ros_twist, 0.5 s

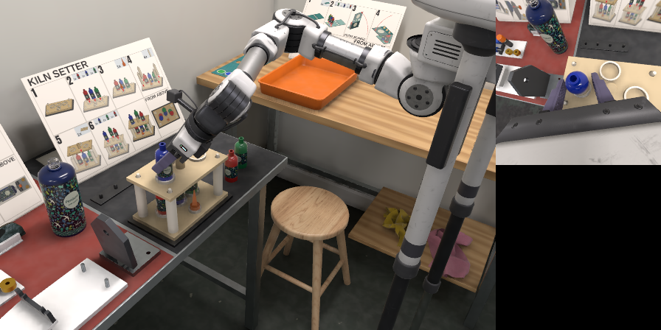R 580 503 985, 58 34 -74, 51 -86 0, 48. Camera -136 999 1564, 56 -60 -57, -72 -69 3

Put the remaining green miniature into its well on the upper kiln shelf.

twist: {linear: {x: -0.011, y: -0.008, z: 0.029}, angular: {x: 0.00, y: 0.00, z: 0.01}}
gripper: {position: 0.056}
